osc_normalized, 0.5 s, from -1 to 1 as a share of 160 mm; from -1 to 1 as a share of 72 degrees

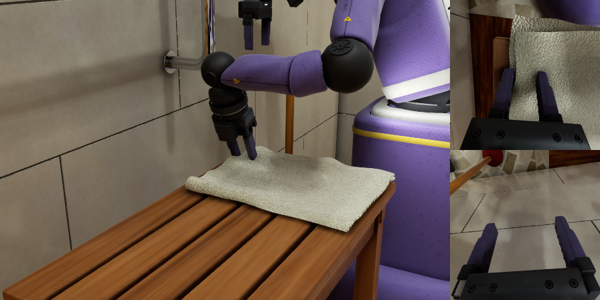R 371 72 644, 0 0 -100, 0 100 0, 68. L 272 313 471, -7 -34 -94, -100 2 7, 26. Camera -207 1156 808, 50 -80 -32, -85 -52 -2

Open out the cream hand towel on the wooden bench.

[0.000, 0.000, 0.000, 0.000, 0.000, 0.000, -1.00, 0.000, -0.002, 0.001, -0.002, 0.003, 0.000, 0.76]
